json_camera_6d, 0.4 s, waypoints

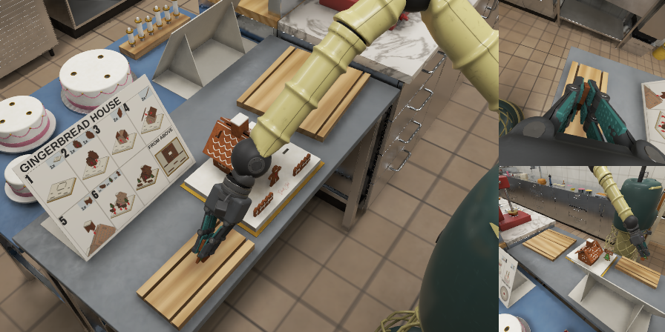R -98 182 1078, -44 86 25, -77 -51 38, 7. Camera 1082, -1 -65 -76
{"arm": {"position": [-0.098, 0.182, 1.078], "rotation": [-0.451, 0.024, -0.892, -0.774, -0.508, 0.377], "gripper": 0.007}}

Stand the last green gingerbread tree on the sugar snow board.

{"arm": {"position": [0.026, 0.126, 1.117], "rotation": [-0.421, 0.119, -0.899, -0.766, -0.577, 0.283], "gripper": 0.008}}
